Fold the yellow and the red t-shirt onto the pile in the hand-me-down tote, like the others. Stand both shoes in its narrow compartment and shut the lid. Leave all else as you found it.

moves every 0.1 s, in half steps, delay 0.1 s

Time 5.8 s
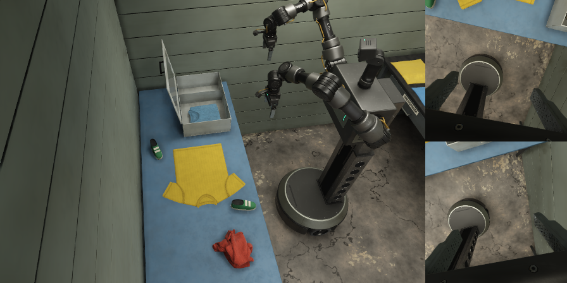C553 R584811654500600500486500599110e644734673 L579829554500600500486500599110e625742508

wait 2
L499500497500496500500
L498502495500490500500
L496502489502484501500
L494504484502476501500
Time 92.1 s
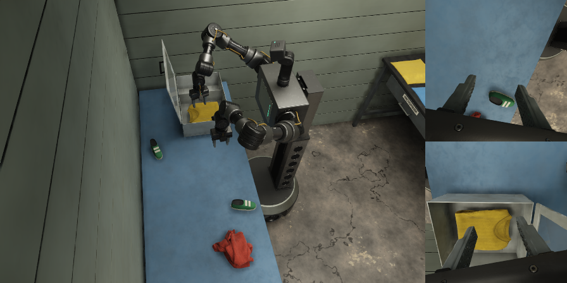C553 R480864587500600499411500455061e494775642 L517859509500600500596500528061e554772458

B500500575
B500500568
L499498502 B500500560
B500500551
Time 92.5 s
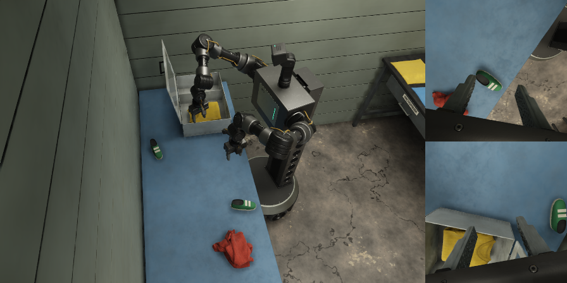C553 R481864560500600499422500438061e484775618 L534859491500600500588500548061e579772449

B500500541
R500500504 B500500530
L498500504 B500500518
L497500503500502500500
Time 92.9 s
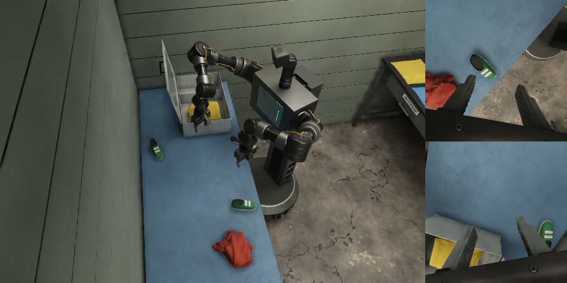C553 R485864547500600499429500430061e481775606 L544859483500600500582500557061e592772447

R498500504
hold
hold
hold
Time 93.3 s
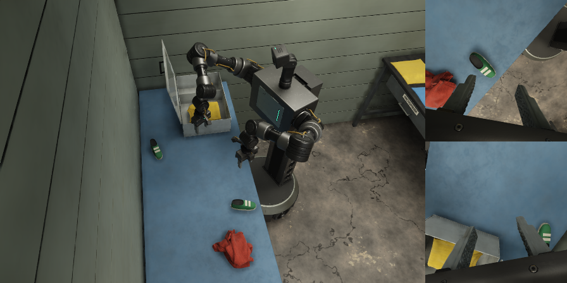C553 R484864547500600499429499429061e481775606 L544859483500600500582500557061e591772447

R503500493500502500500 L502502492500496500500
R507502485498504499504 L500506485500492500503
R512504475496506498500 L503512470500484500500
R515506463495510497507 L503516460500476500507
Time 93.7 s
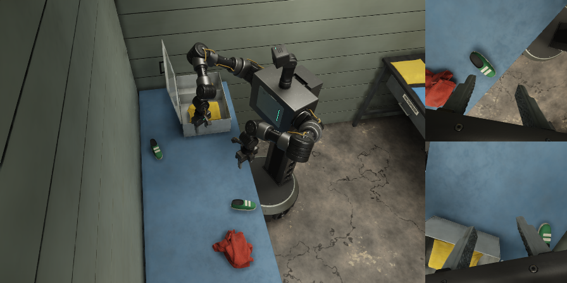C553 R485864545500600499428499431061e481776605 L544859482500600500580500560061e592773446

R519506454495512497500 L504520449500470500500
R523506447495514497511 L504522443500468500504
R524506447495514497500 L506522439500466500500
R523506447493514497504 L505524441500466500504
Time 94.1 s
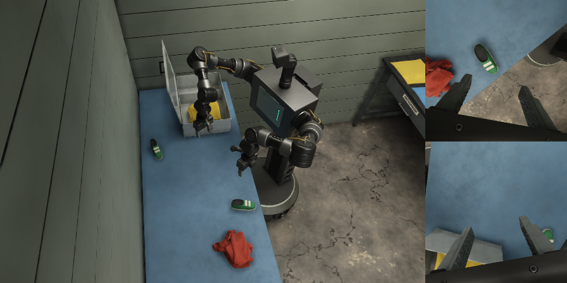C553 R489865536502600495422498437072e482778598 L544863471500600501567499575072e596778440

R522508448493514497500 L503522442499466502500
R523508447493514497504 L503522442498466499504e519518482
R523506447493514497500 L505522441498466499500e518516484
R524506447495514497504 L505522441500468500503e517516486
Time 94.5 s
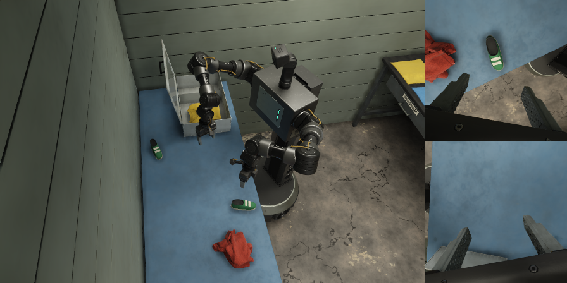C553 R493867525503599490417497445080e483781591 L545868459500600501547499588080e600782437

R522508448495514497500 L505522441499466502500e518522484
R523508447493514497503 L504522440500466500504
R523508447493512497500e513510466 L504522443498466499500
R522506448493514497504 L503524442498466499504
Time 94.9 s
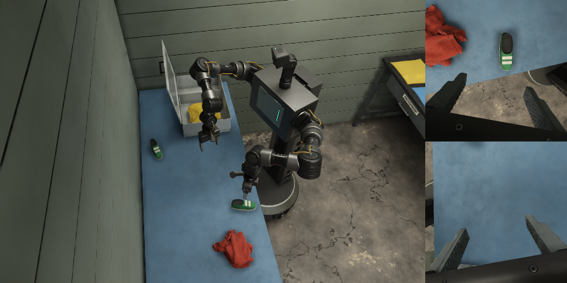C553 R498868514504599486412497453087e485784583 L546872448500600501526499597087e603787433

R522506448493514497500 L503524442499466502500
R523506449493514497504 L505522441499466502504
R523506447495514497500 L505522441500468500500
R523506447495514497504 L504522443500468500504
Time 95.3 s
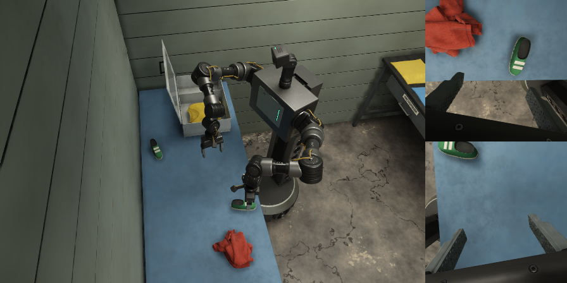C553 R502870504505598481408497462095e489787576 L547877436500600500502500600095e605791431

R523508447493514497500 L503524442500466500500
R522508448493514497504 L503522442497466501503
R522508448493514497500 L503522442498466499500
R523506447493514497503 L504522443498466499504
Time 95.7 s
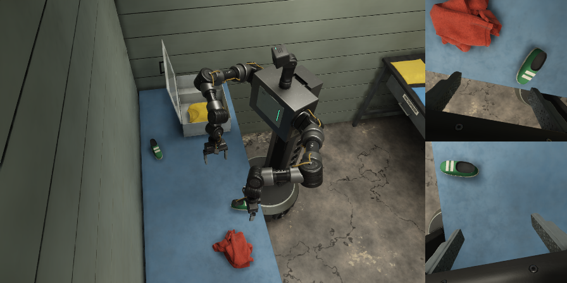C553 R506871493505597477404498471103e492791568 L547882424500600500479500598102e606796429

R523506447493514497500 L505522441500466500500e495514497
R523506447493514497503 L505522441499466502503
R520506452495512497500e528510469 L504520444499470502500
R517506457495512497500e526508472 L504518453498472499500
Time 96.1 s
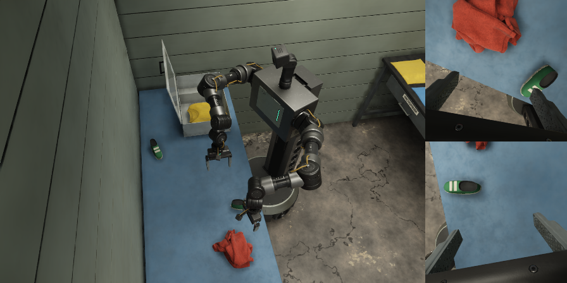C553 R511873483505596472402499481109e497794561 L548886412500600500457500590109e604799429

R512504468496508498500 L503514466498480499500
R509502480496506498500 L499508478500486500500
R504500491 L501504489
hold
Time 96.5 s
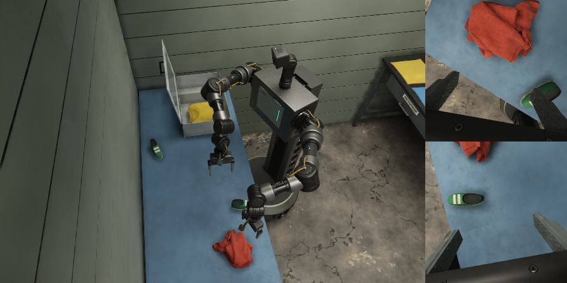C553 R513873477504595470401500486109e500795558 L548889406500600501446499584109e602802429

hold
hold
hold
hold
R497500505 L499500502498504499500
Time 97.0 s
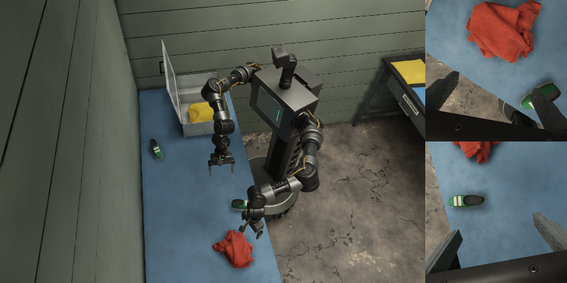C553 R513873477504595469401500486109e500795558 L548889406500600500446500584109e603802428

R495498511498500499500 L499500502498510499500
R493498519496498500500 L498498504497520497500
R492498527494498499500 L498498504497528497495
R489500534493498501500 L497498505497534497500
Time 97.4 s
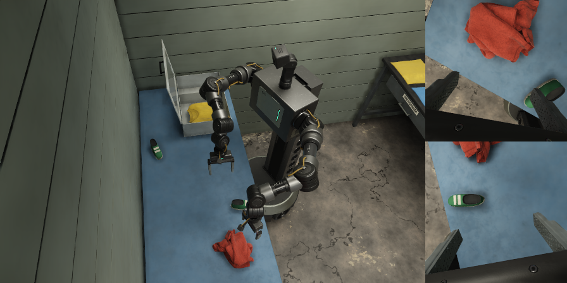C553 R512873480505594467401500485109e496795562 L548889406502600499456502590109e601801429

R487500538491498500500 L497500505496538494492
R487498538492498498500 L497500507496538494500
R487498538492498498500 L497500507496540494497
R487500538492498498500 L497500505496538494500
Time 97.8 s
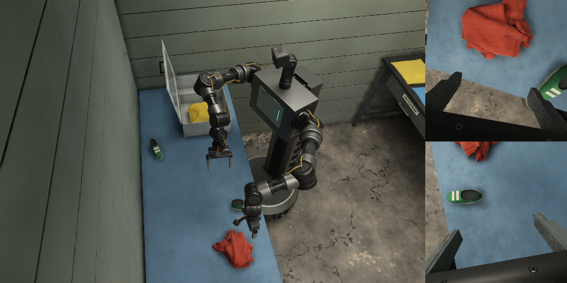C553 R509873487505592462401499485109e488796571 L548889407505600496481505598098e599799430

R490500537491498500500 L497500505496540494497
R489500534491498500500 L497500505496538494500e487486509
R489498534492498498500 L497500507498540495497
R489498534492498498500e473500545 L495500506498538495500
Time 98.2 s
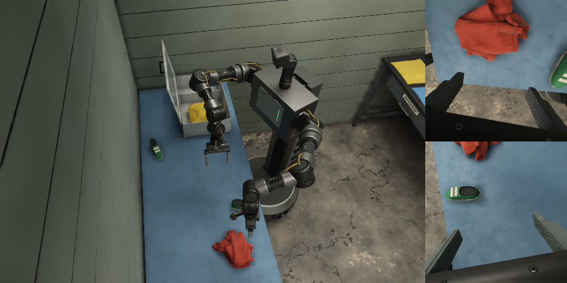C553 R507873494506590456401498483109e481797581 L547889408507599492508508599092e597797432

R489498534492498498500 L495502506496538494497e496504500
R489498533491498500500 L496502505496540494500
R489500533491498500500 L497504505496540494497
R490498531491498500500 L495500506495540496500
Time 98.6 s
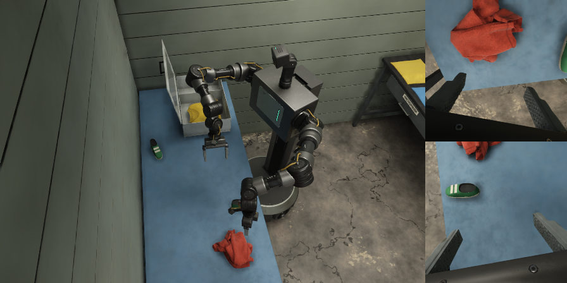C553 R505873501506587451402497482109e476798590 L546890409508599488535509593086e595797432

R489500533492498498500 L495500506495538496497
R490500531492498498500 L495500506496538494500
R490500531492498498500 L493502506496538494496
R491498529491498500500 L492502507498540495500
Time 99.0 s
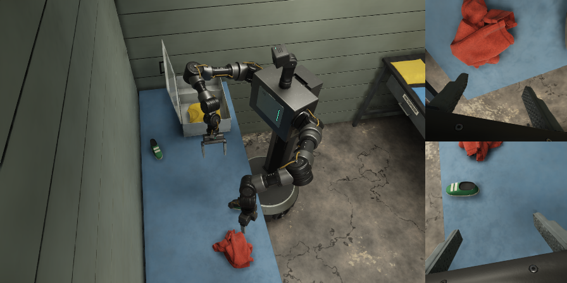C553 R503873507507584446402497481109e472800599 L545890410508598483559510580079e594796433

R491498529493498501500 L493502506498540495497
R492498527491498500500 L495502506496540494500e501506498
R492498527492498498500 L495502506496538494497e503514495
R490500526492500498500 L493504506496538494500
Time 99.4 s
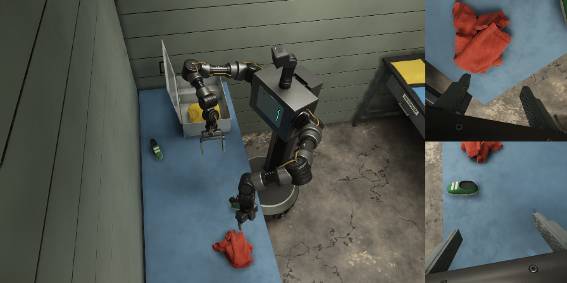C553 R501872512508581441402495480109e469803607 L544890412506597479579508561073e594797433

R491498524492500498500 L491502505496538494497
R493500525491498500500 L492502507496540494500
R491498524491498500500e491510542 L492502507498540495500
R492498523492496498500e493508543 L494502508497538492500
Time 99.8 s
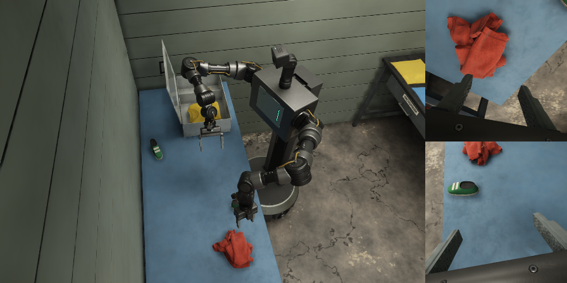C553 R500872517509577437402494480109e467806616 L542891413504597475593506537070e593796433

R493498521493496497500e493512543 L495504506497536488496
R494498522493496497500 L494506508497534483500
R494498523493496497500 L494508508497534483500e474512508
R492500523491496496500 L494510508497536483500
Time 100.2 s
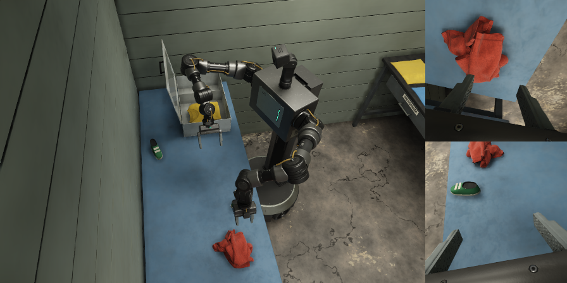C553 R498872522512573433403495477109e466808624 L541892414507596472599496513066e589796435

R494498522491494496500 L495512506497536483496
R495498520493494497500 L493512506497536483500
R495498520493496497500 L492514507497536483500
R493498521494496495500 L492514507497536483500
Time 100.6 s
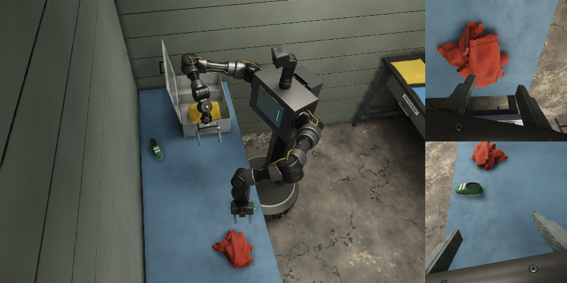C553 R497871526516569430403496474109e466812633 L540895416511594467598485489062e584798438

R493498519492496494500 L492516507497536483496
R495498520491494496500 L492518507497536483500
R495498520491496496500 L492520507497536483500
R495498520493496497500 L490520508497534483500
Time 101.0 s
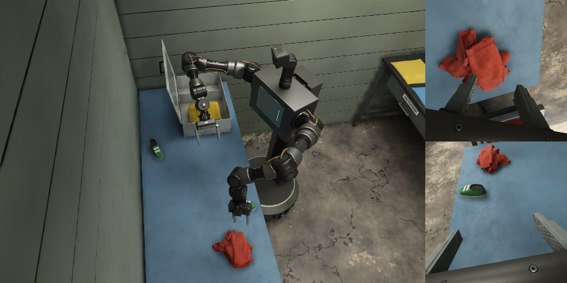C553 R496871530520565426404497471109e466816640 L538898417513592462590473466058e578799441

R496498518493496497500 L490522507495536482497
R494498517493494497500 L490522507497536483500
R494498517491494496500 L490524508498536481500e478524510
R494500517493496497500 L490524508497536483500e479528508
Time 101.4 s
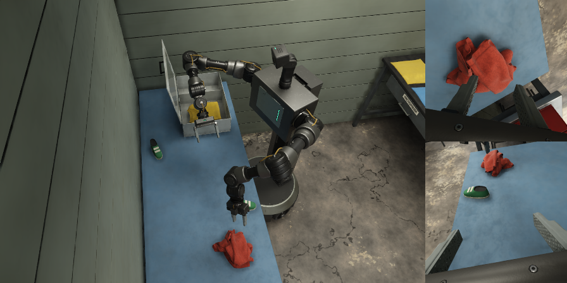C553 R495871533524560424405498468109e467819647 L536902419514589457575462446055e573803444

R497498516493496497500 L490524508497536483496e481528507
R497498516493496497500 L490526508497536483500
R497498516491496496500 L488526508497536483500
R495498515491496496500 L488528508497536483500e479524512
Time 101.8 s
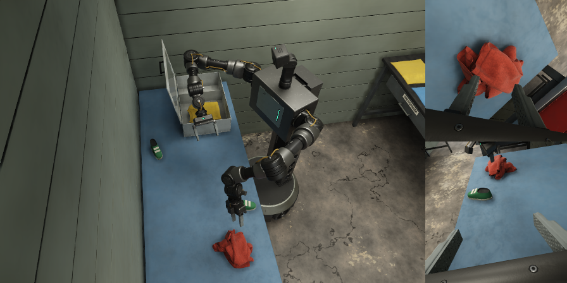C553 R494870536528556422406499466109e469822653 L534908420513586452554453431051e569807446

R496498514494494495500 L486526507497536483496e483532508
R497498512493494497500 L488528508497536483500e483534508
R497498512493496497500 L488528508497534483500
R497498512493496497500 L490528508496532485500e484526510
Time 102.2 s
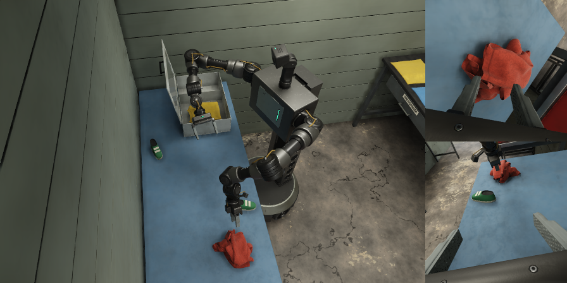C553 R493870539532551420407499463109e470824657 L531913422511584447530446421047e565813448

R497498512493496497500 L490522508498530486500e491526505
L493518506498522490500e498524499
R499498502496498498500 L495512502498514495500
R500498500 L497508501499508497500
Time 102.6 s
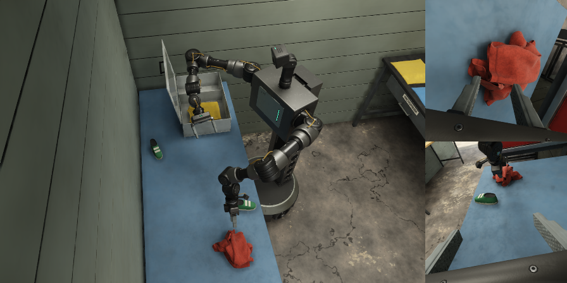C553 R493870540534547419408499461109e471826660 L529917423508582444513443419047e564818449

hold
hold
hold
hold
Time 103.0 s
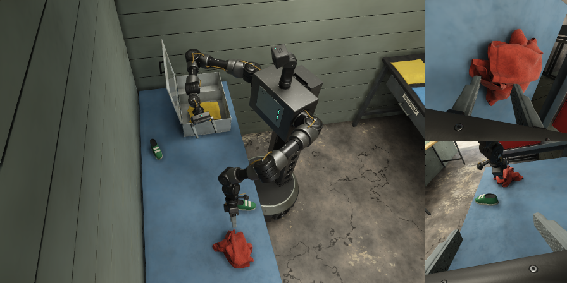C553 R493870541535547419408499461109e471826660 L529917423508582443511443419047e564818449

L500498500501496503497
L502498501502492505500
L502496501504488511500
L502498501506484516497
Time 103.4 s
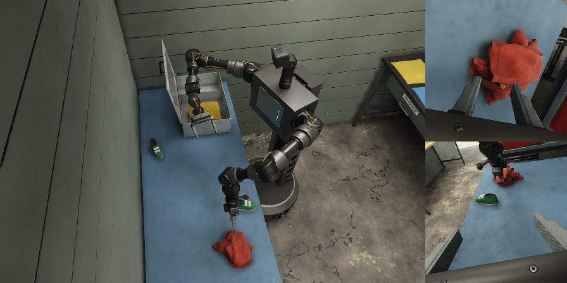C553 R493870541535547419408499461109e471826660 L529917423508583445517444419044e565817448

L500496500506480520500
L502498501508478521500
L503498499510476522500
L500498500509476524500
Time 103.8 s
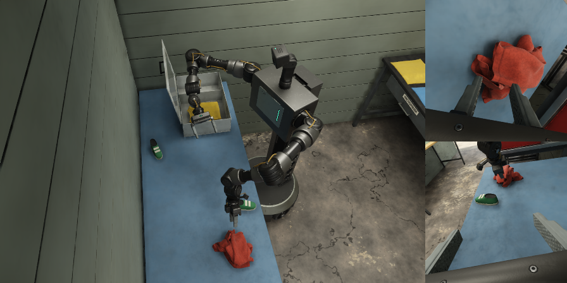C553 R493870541535547419408499461109e471826660 L529917423503587450536453420043e570817443

L500496500507478523500
L501496498507478523496
L500498496510476522500
L499500497510476522500
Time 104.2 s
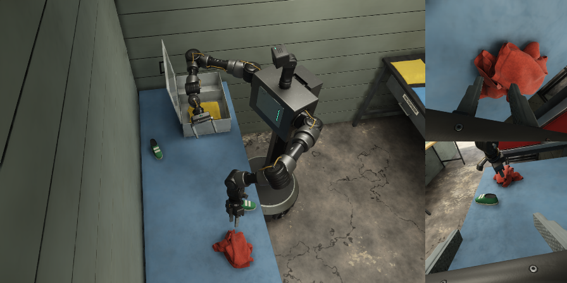C553 R493870541535547419408499461109e471826660 L529916423497589455555464425039e576816438

L500500496508476521500
L500498496507476523500
L500498496509476524500
L500498496509478524497
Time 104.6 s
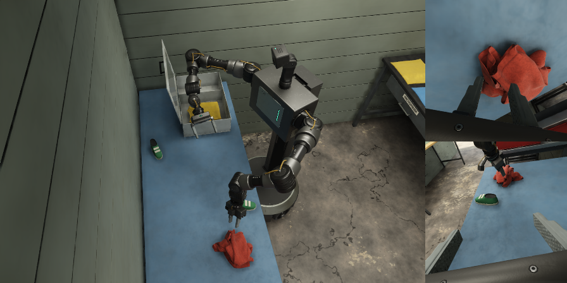C553 R493870541535547419408499461109e471826660 L529916422490591459572478434039e583817434

L498500495507478523500
L499500493507476523496
L499500493510476522500
L499496493510476522500
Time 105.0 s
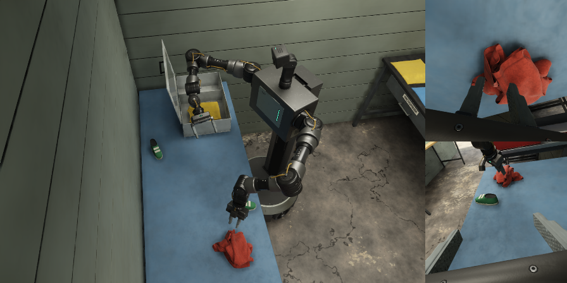C553 R493870541535547419408499461109e471826660 L529916421482591462584494446035e590819431

L499498493507478523500
L499498493507478523497e528504487
L500500491507476523500
L498498490510476522500
